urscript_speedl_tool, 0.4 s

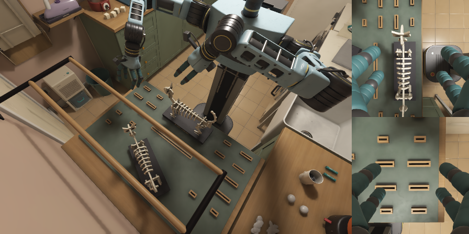R -222 582 528, -27 91 -33, -78 0 63, 70, tips 19 -43 131, 19 43 131, -19 43 131, -19 -43 131. L 48 431 442, -37 87 32, 64 -1 77, 73, tips 19 45 131, 19 -44 131, -19 -45 131, -19 45 131. Base. Camera 1661, 1 87 49, 100 -1 0

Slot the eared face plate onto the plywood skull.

speedl(in_tool([0.000, 0.000, 0.000, 0.00, 0.00, 0.00]), a=5) # right
rq_move(94) # right
set_thumb([0.000, 0.000, 0.000]) # right
set_index([0.000, 0.000, 0.000]) # right
set_middle([0.000, 0.000, 0.000]) # right
set_ring([0.000, 0.000, 0.000]) # right
speedl(in_tool([-0.020, 0.010, -0.048, 0.00, 0.00, 0.00]), a=5) # left
rq_move(88) # left
set_thumb([0.000, 0.000, 0.000]) # left
set_index([0.000, 0.000, 0.000]) # left
set_middle([0.000, 0.000, 0.000]) # left
set_ring([0.000, 0.000, 0.000]) # left
set_base([0.000, 0.000, 0.000])
